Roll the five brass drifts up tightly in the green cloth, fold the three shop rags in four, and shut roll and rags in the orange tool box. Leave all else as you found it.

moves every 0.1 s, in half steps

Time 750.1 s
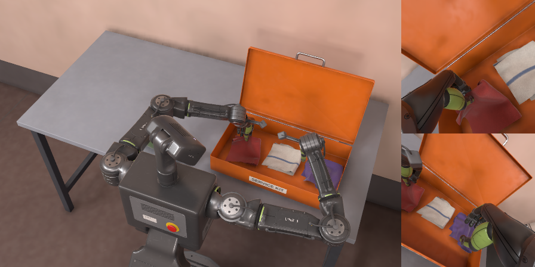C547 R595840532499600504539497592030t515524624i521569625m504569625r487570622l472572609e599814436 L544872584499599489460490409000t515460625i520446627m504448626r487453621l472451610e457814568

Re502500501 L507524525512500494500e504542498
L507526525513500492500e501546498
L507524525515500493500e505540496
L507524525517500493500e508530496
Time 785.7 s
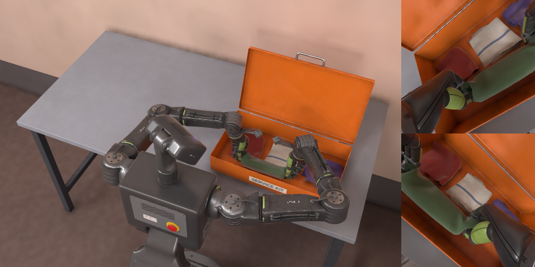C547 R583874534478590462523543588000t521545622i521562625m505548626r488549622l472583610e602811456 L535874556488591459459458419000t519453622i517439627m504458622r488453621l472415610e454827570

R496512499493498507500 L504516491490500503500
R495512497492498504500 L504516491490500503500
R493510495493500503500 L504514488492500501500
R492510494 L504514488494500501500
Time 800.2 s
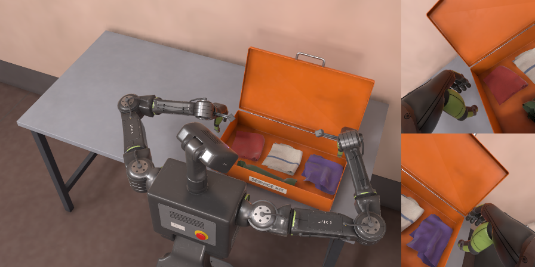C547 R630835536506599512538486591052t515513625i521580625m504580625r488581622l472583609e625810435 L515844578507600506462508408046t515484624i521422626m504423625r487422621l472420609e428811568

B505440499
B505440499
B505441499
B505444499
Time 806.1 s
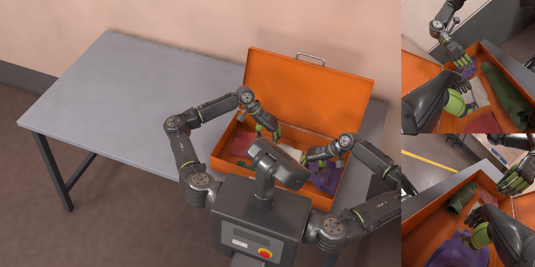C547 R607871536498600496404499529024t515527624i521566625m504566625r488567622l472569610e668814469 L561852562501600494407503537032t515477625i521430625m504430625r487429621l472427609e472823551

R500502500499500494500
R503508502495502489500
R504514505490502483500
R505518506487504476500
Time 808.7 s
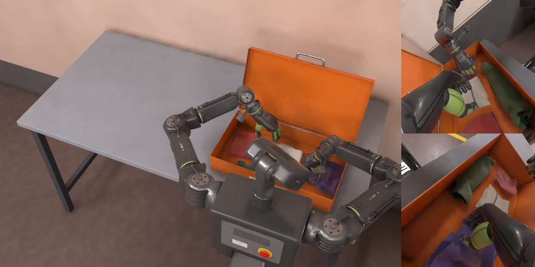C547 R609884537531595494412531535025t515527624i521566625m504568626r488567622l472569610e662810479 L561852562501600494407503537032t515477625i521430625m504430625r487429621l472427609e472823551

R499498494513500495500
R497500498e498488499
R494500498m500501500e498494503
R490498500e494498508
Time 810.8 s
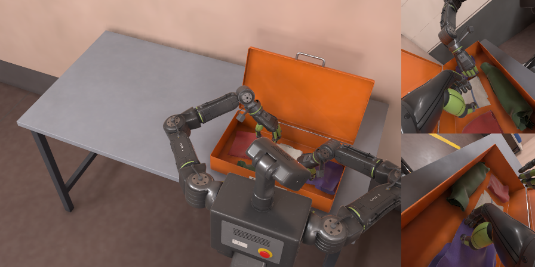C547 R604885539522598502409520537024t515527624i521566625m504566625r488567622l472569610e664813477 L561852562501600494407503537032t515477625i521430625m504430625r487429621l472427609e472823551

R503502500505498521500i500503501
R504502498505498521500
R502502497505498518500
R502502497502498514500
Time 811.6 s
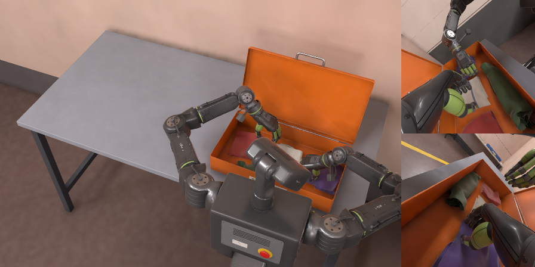C547 R604885539499600506407497536025t515527624i522569626m504566625r488567622l472569610e668821469 L561852562501600494407503537032t515477625i521430625m504430625r487429621l472427609e472823551

hold
hold
Rt501505500i500493500m500495500r500495500l500494500
Rt500505500
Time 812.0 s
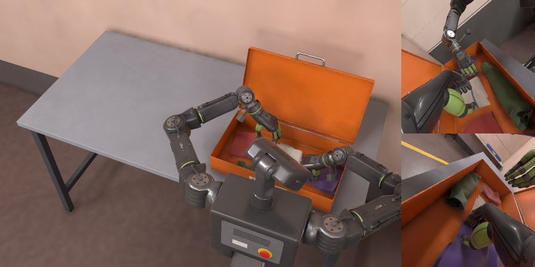C547 R604885539499600506407497536021t515528625i521564626m504564625r488564622l472566610e668821469 L561852562501600494407503537032t515477625i521430625m504430625r487429621l472427609e472823551

R497504498i500493499m500495500r500495500l500494500
Rt500506500i500493500m500495500r500495500l500494500
Rt500501500i500494500m500495500r500495500l500494500
Ri500494500m500495500r500495500l501494500
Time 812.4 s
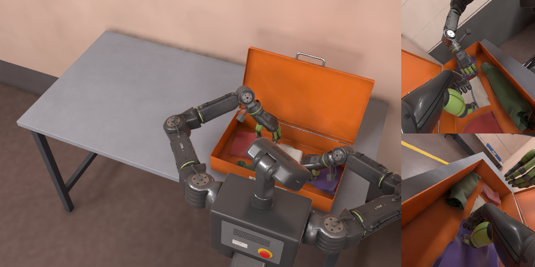C547 R604885539499600506407497536012t514529625i521555626m504557625r488558622l472558610e668821470 L561852562501600494407503537032t515477625i521430625m504430625r487429621l472427609e472823551

Ri500493499m500495500r500495500l501494500
Ri500494499m500495500r500495500l500494500
Ri500494499m500495500r500495500l500494499
Rm500494500r500495500
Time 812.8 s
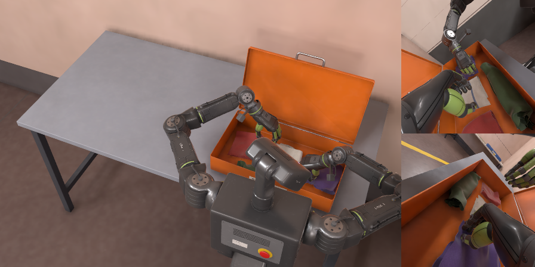C547 R604885539499600506407497536007t515529625i521549625m504552626r488553622l472552609e668821470 L561852562501600494407503537032t515477625i521430625m504430625r487429621l472427609e472823551

Rm500494499r500495500l500497500
Rt501510498i499498499m500498499r500496500
Rt502520494i499493497m501497497
Rt503530490i498489495m501495497
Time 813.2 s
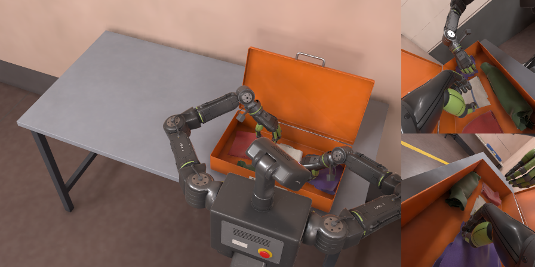C547 R604886539499600506407497536000t515537623i521546624m504548624r488548622l472549610e668821470 L561852562501600494407503537032t515477625i521430625m504430625r487429621l472427609e472823551

Rt503524490i499489495
Rm500495498
R498498499i502486494
Rt504520492
Rm501495498
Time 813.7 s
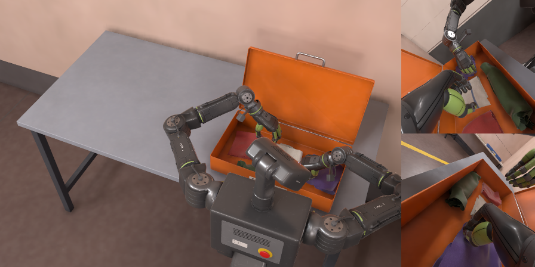C547 R604886539499600506407497536000t513540622i518548625m504546624r488547622l472549609e668821470 L561852562501600494407503537032t515477625i521430625m504430625r487429621l472427609e472823551

R498498499i501485494
R497498498t504521491
hold
R498500499t504521491
Rm500495497
R498498499
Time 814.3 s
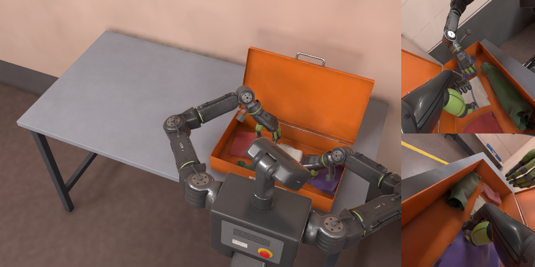C547 R603886539499600506407497536000t514541623i521547625m505546624r488547622l472549609e668821470 L561852562501600494407503537032t515477625i521430625m504430625r487429621l472427609e472823551

hold
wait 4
R501494498
R501488498
R503482500
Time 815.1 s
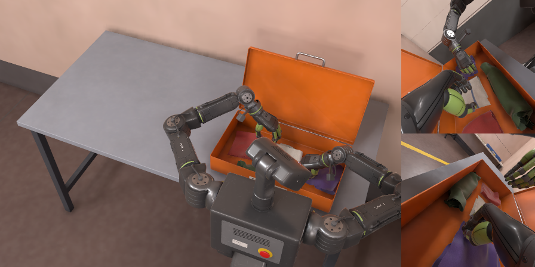C547 R604884539499600506407497536000t514541623i521547625m505546624r488547622l472549609e668821470 L561852562501600494407503537032t515477625i521430625m504430625r487429621l472427609e472823551

R504478498e502488497
R506476499e503484495
R506476499
R504478498i499489494m500498497r500504500l500503500
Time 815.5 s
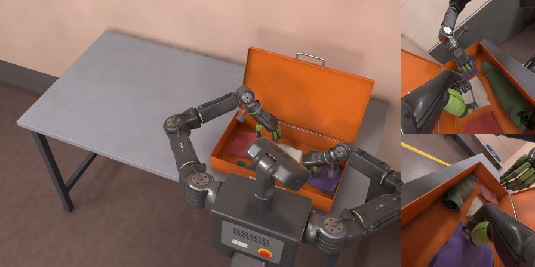C547 R605880539499600506407497536000t514541623i521547625m505546624r488547622l472549609e668818469 L561852562501600494407503537032t515477625i521430625m504430625r487429621l472427609e472823551

R503480500l500504500
R503484500r500503500
R503490500t502514494i495494497m500497498
R501494498t501504498i495498499m500498499
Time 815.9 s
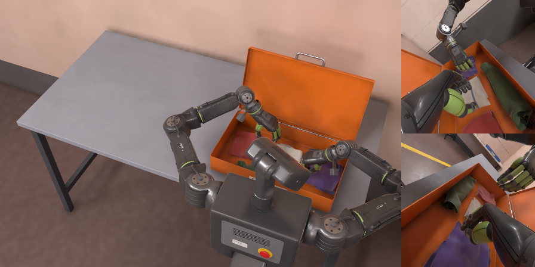C547 R606877539499600506407497536000t515546621i525546624m505549624r488551622l472552609e668817468 L561852562501600494407503537032t515477625i521430625m504430625r487429621l472427609e472823551

Rt500495502i497502501m499501501
Rt501494502i499501501
Rt501495501
Rm500501500l500501500
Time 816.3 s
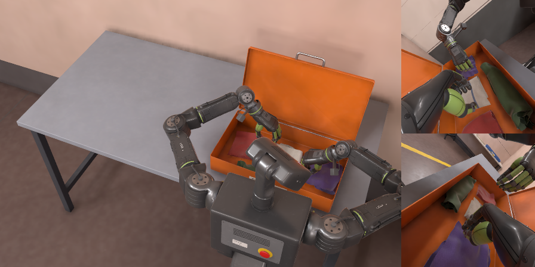C547 R606877539499600506407497536000t514541623i522550626m504550625r488551622l472553609e669817468 L561852562501600494407503537032t515477625i521430625m504430625r487429621l472427609e472823551

R498496499500508500500t500492501i501507501m500507501r499507501l499507501
R500492500500516500500t500483501i501519502m500518501r499515501l499516501
R502490501500526500500t500478501i501523501m500521501r500524500l501524500
R500490503500532500500t501482501i499520500m500520500l501519499
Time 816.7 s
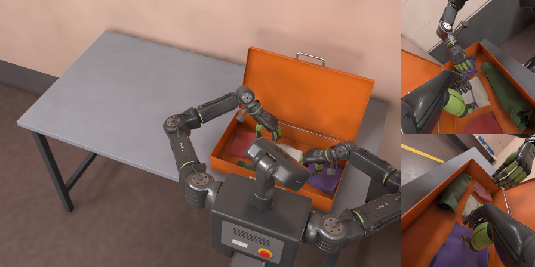C547 R606876540500600506413497549032t514522624i523569627m504569626r487570623l472572610e669815467 L561852562501600494407503537032t515477625i521430625m504430625r487429621l472427609e472823551

R500492503500536500500i499512498r501512499e501476496
R500490503500536500500i498505498m500506499r500505499l501505499e501472496
R502490501499538502500t501499500i499502499e498472496
R502494501497538500500r500501500e498480499
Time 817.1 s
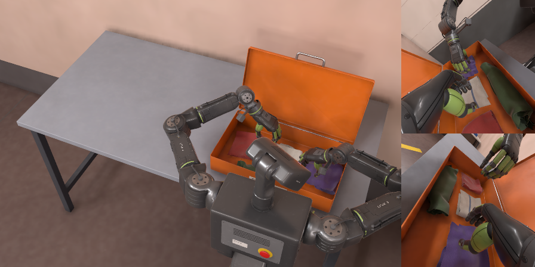C547 R606875541501600505430497571046t515516624i521577625m504577625r487578621l473580609e669810466 L561853562500600494407503537032t515477625i521430625m504430625r487429621l472427609e472823551

R500494503498536499500
R499490504500536500500
R499498502500536500500
R500498503500538500500
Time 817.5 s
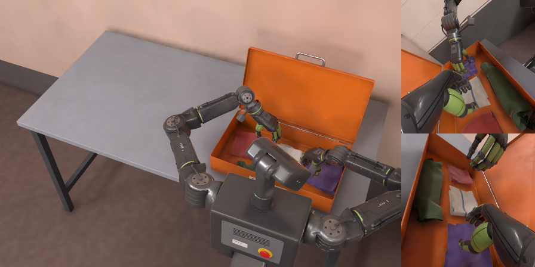C547 R607874542502600504451498587046t515516624i521577625m504577625r487578622l473580609e669808466 L561852562500600494407503537032t515477625i521430625m504430625r487429621l472427609e472823551

R500498503499538502500
R499498502499536502500e492498514
R500498503500536500500
R500500503500536500500
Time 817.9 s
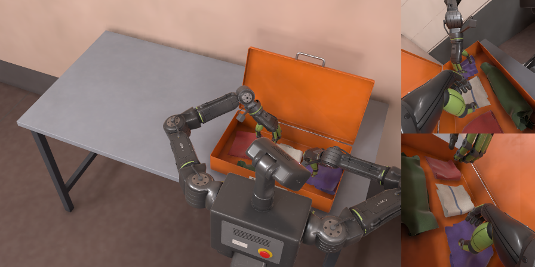C547 R607874542503600503477498597046t515516624i521577625m504577625r487578622l473580609e668808468 L561852562501600494407503537032t515477625i521430625m504430625r487429621l472427609e472823551

R499500504500536500500
R499502504500538500500
R498504503499538502500
R499506502499536502500
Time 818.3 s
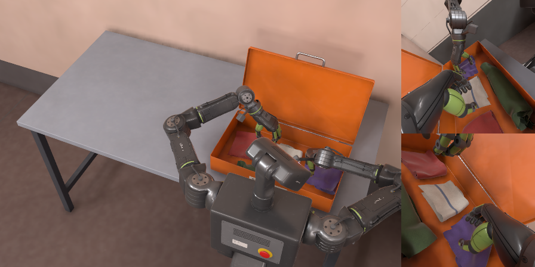C547 R607875544502600501505499600046t515516624i521577625m504577625r488578622l473580609e666810473 L561852562501600494407503537032t515477625i521430625m504430625r487429621l472427609e472823551

R499506502500536500500e481502531
R499508502500536500500
R497508500500530500500
R498512499500524500500
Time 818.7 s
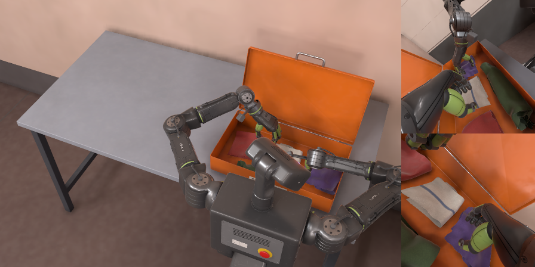C547 R607877544502600501529499596046t515516624i521577625m504577625r488578622l473580609e662811479 L561852562501600494407503537032t515477625i521430625m504430625r487429621l472427609e472823551

R498518499500514500500
R498524499
R500526497
R500526497
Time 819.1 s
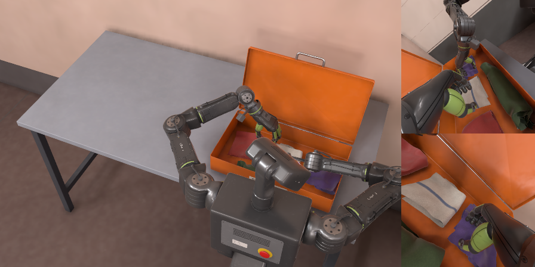C547 R606882544502600500533499594046t515516624i521577625m504577625r488578622l473580609e661814481 L561852562501600494407503537032t515477625i521430625m504430625r487429621l472427609e472823551

R500520497
R498514499
hold
hold
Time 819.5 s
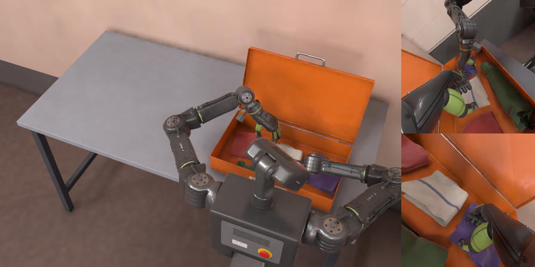C547 R606885544502600501532499595046t515516624i521577625m504577625r488578622l473580609e660817482 L561852562501600494407503537032t515477625i521430625m504430625r487429621l472427609e472823551

R501502498
hold
Rt500505500i500495500m500496500r500495500l500495500
hold
R503502500t500505500i500495500m500496500r500495500l500495500
R502500501t500504500i500495500m500496500r500495500l500495500
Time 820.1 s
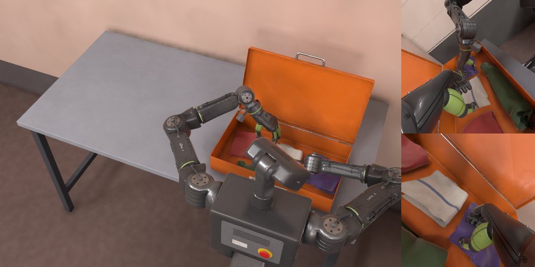C547 R606885545503600501532498595039t515520624i521574625m504574625r488574622l473576609e660817482 L561852562501600494407503537032t515477625i521430625m504430625r487429621l472427609e472823551

R502500501t500504500i500495500m500496500r500495500l500495500
Ri500495500m500496501r500495500l500495500
R502502501t500504500i500495500m500496501r500495500l500495500e498494503
R502502501t500504500i500495500m500496500r500495500l500495500
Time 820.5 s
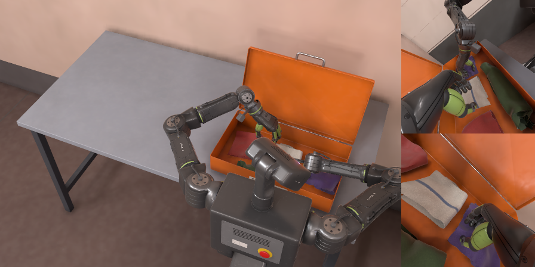C547 R607885546502600501532499595029t515524624i521568625m504569625r488567622l473569609e660816482 L561852562501600494407503537032t515477625i521430625m504430625r487429621l472427609e472823551

R502502501t500504500i500495500m500495500r500495500l500495500
Rt500504500i500494500m500495500r500495500l500495500
R501502498t500504500i500494500m500495500r500495500l500495500
R502502501t499505500i500494500m500495500r500495500l500495500
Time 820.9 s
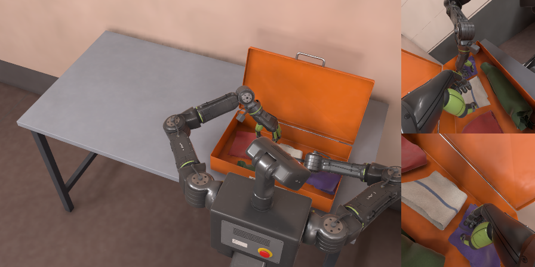C547 R607885546502600501533498595019t516529624i521562626m504563625r488561622l472563609e660816482 L561852562501600494407503537032t515477625i521430625m504430625r487429621l472427609e472823551

R502502501t499505500i500493500m500495500r500494500l500495500
R502502501t500505500i500493499m500495500r500494500l500495500
Rt500505500i500493499m500495500r500494500l500495500
R500502500t500505500i500493499m500495500r500494500l500495500
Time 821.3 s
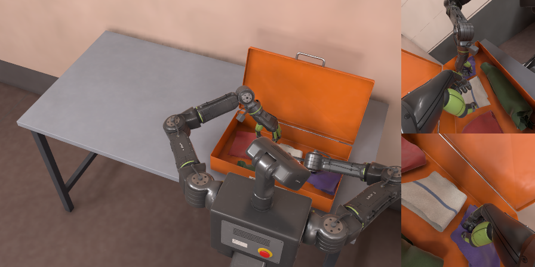C547 R607885547502600501533499595007t515534625i521555625m504557625r487554622l472556609e660816483 L561852562501600494407503537032t515477625i521430625m504430625r487429621l472427609e472823551

R502500501t500505500m500495500r500494500l500495500
Rt500506500i500495500m500495500r500494499l500495500
Rt500508499i500495499m500495500l500496500
Rt500503499m500495500
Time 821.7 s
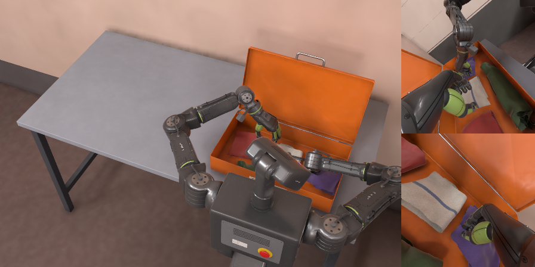C547 R607885548502600500532499595001t515536626i522551626m504552626r487547622l472550609e660816483 L561852562501600494407503537032t515477625i521430625m504430625r487429621l472427609e472823551

Rt500505499i499497499
Rt501516495i499493497m500498498
Rt502526491i498489496m501496497
Rt503533486i498486494m501494496
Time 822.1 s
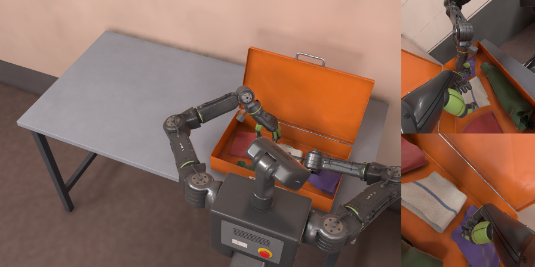C547 R607885548502600500532499595000t515536626i521548625m504549625r487547621l472549609e660816483 L561852562501600494407503537032t515477625i521430625m504430625r487429621l472427609e472823551

hold
hold
hold
hold
R502496497
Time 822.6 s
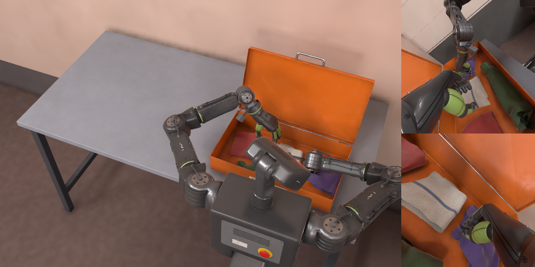C547 R607885548502600500532499595000t515539625i523549625m504549625r487546621l472549609e660816483 L561852562501600494407503537032t515477625i521430625m504430625r487429621l472427609e472823551

R504490498
R507480497
R508474496
R508470496
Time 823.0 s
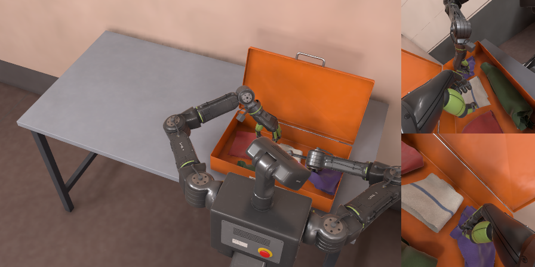C547 R609881547502600500532499595000t515540625i523549625m504550625r487547621l472549609e661814481 L561852562501600494407503537032t515477625i521430625m504430625r487429621l472427609e472823551

R507472497
R507476497
R507478497
R504482498
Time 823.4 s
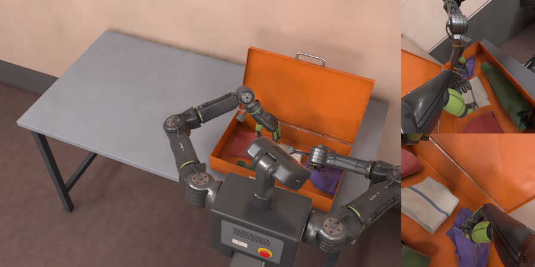C547 R610876547502600500532499595000t515540625i523549625m504550625r487547621l472549609e662812479 L561852562501600494407503537032t515477625i521430625m504430625r487429621l472427609e472823551

R503488500
R501494498
hold
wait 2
R501496498 Lt500501500i500499500m500499500l500499500
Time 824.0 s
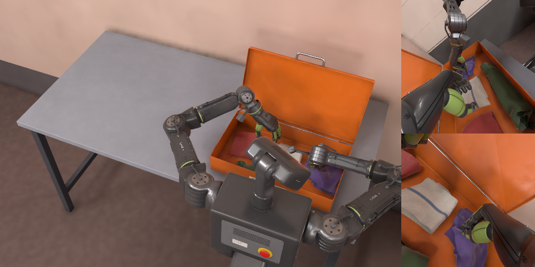C547 R611876547502600500532499595000t515540625i523549625m504550625r487547621l472549609e662811479 L561852562501600494407503537032t515477625i521430625m504430625r487429621l472427609e472823551

R504494501500500503500 L500498497500494500500t500506500i500494500m500494500r500494500l500494500
R511490505501500506500 L500498497500486500500m500494500
R517484507503502507500 L500500497500476500500
R520480509504502508500 L501502498500468500500
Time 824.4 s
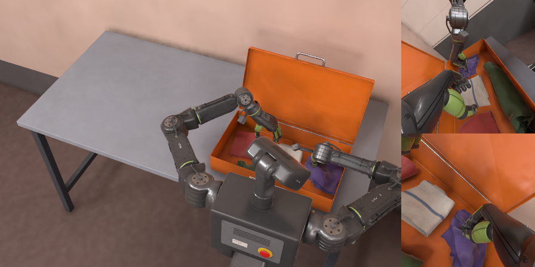C547 R613874548499600501533499594000t515540625i523549625m504550625r487547621l472549609e664811477 L561852562501600494404503528043t515482625i521424625m504424625r487423622l472422609e470823550

R522480511503500510500e513494478 L502502497500466500500
R524482512503500510500e513494478 L502502497500466500500
R522484511503502510500e512496479 L502504497500466500500
R520486509505502511500 L503506495500466500500
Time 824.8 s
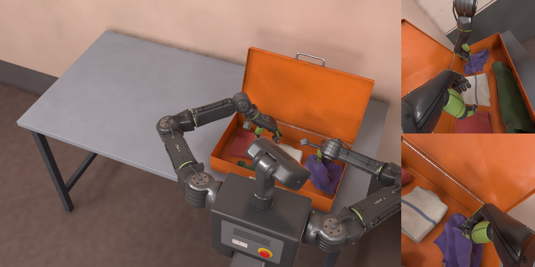C547 R618870552491600504534500594000t515540625i523549625m504550625r487547621l472549609e666810472 L562854562503600494400503499043t515482625i521424625m504424625r487423622l472421609e466822548

R521486508505502511500 L503508495500466500500
R521486508504502508500 L502506497502466501500
R521490508503500507500 L503508495502466501500
R520490509503500507500 L506510495500466500500
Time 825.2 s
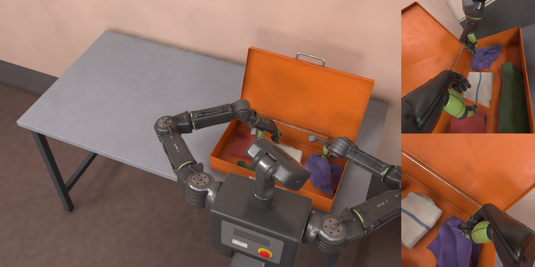C547 R622868554485599506534499594000t515540625i523549625m504550625r487547621l472549609e668810468 L562856562504600495404502473043t515482625i521424625m504424625r487423622l472421609e464821548

R520490509504502508500 L509512494500466500500
R521492508504502508500 L509514494500466500500
R521492508503500507500 L510516492500466500500
R519492508503500507500 L511518491500466500500
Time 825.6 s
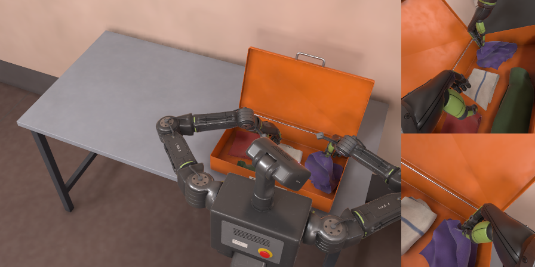C547 R627866556479597509535499594000t515540625i523549625m504550625r487547621l472549609e670811465 L565859561505600496414502450043t515482625i521424625m504424625r487423622l472421609e465822548

R514494505503502507500 L513518492500466500500
R510496502503502507500 L516518492500466500500
R506496502503500507500 L520520489502468501500e535504513
L524520487502472501500
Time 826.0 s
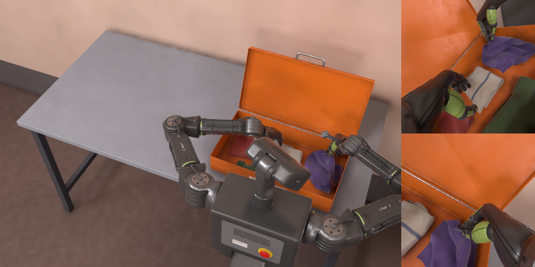C547 R629866557475596510536499593000t515540625i523549625m504550625r487547621l472549609e671812463 L569864559505600498428502430043t515482625i521424625m504424625r487423622l472421609e471823550

L531520487502474501500
R500498497 L538524485500476500500
L546524483502476501500
L550524481502476501500
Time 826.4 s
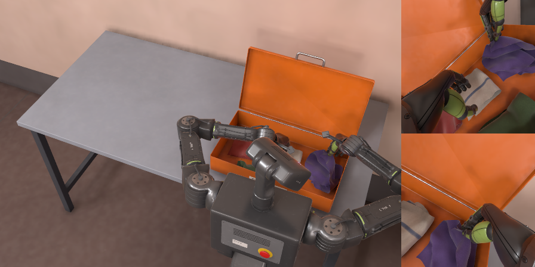C547 R629866557475596510536499593000t515540625i523549625m504550625r487547621l472549609e671812463 L578869556505600499442502418043t515482625i521424625m504424625r487423622l472421609e484827553

R500498500 L553522481502476501500
L551520482502476501500
L550516484502482501500e576508497
L549514486500488500500e565504494
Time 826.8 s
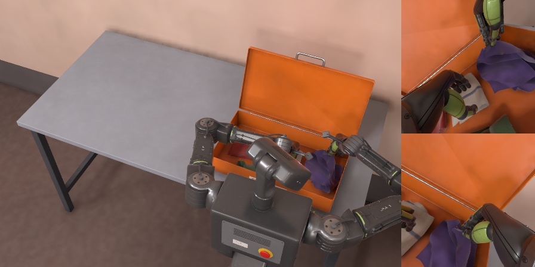C547 R629866557475596510536499593000t515540625i523549625m504550625r487547621l472549609e671812463 L589874553504600500456502410043t515482625i521424625m504424625r487423622l472421609e501830553

R497496498 L548512487500490500500e559506493
L547512489500492500500e556506490
L544508489501494498500
L536504491501494498500
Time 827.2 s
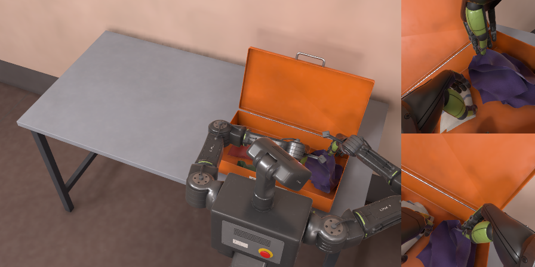C547 R629866557475596510536499593000t515540625i523549625m504550625r487547621l472549609e671812463 L600876551504600501461502408043t515482625i521424625m504424625r487423622l472421609e513831551

L526504494
L518500495500498500500
L508498499
L501498498
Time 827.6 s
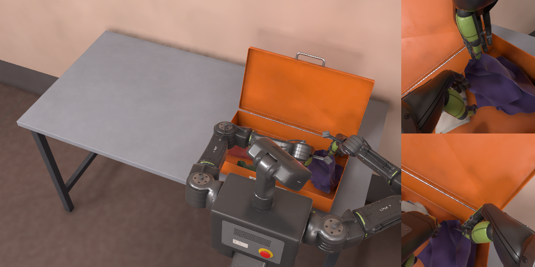C547 R629866557475596510536499593000t515540625i523549625m504550625r487547621l472549609e671812463 L603877551504600501463502407043t515482625i521424625m504424625r487423622l472421609e518831550

hold
hold
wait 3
R496498499
hold
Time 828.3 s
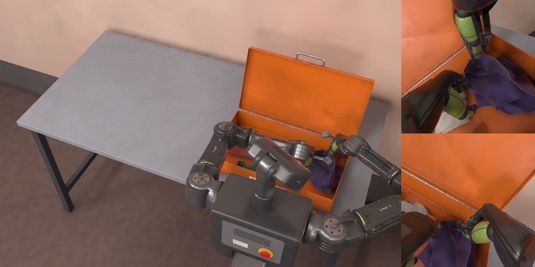C547 R629866557475596510536499593000t515540625i523549625m504550625r487547621l472549609e671812463 L603877550504600501462502407043t515482625i521424625m504424625r487423622l472421609e518832550

hold
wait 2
L502500501t500501500i500499500m500499500r500499500l500499500
L506504502
L510508502
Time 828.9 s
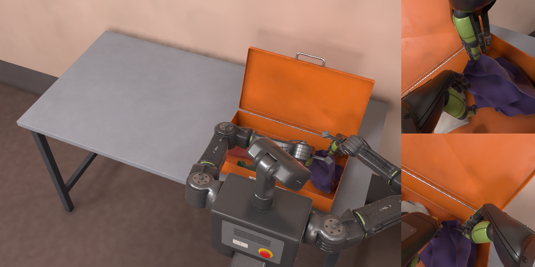C547 R629866557475596510536499593000t515540625i523549625m504550625r487547621l472549609e671812463 L605878551504600500462502407045t515483625i521423625m504423625r487422621l472421609e519832550

L512510504
L508512503
L506514502
L503516500
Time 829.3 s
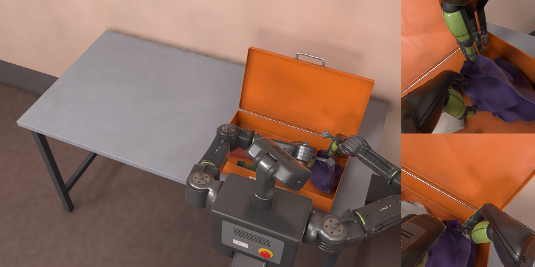C547 R629866557475596510536499593000t515540625i523549625m504550625r487547621l472549609e671812463 L607881552504600501462502407045t515483625i521423625m504423625r487422621l472421609e521833549

L500516500
L499516502
L497514500
L497510500
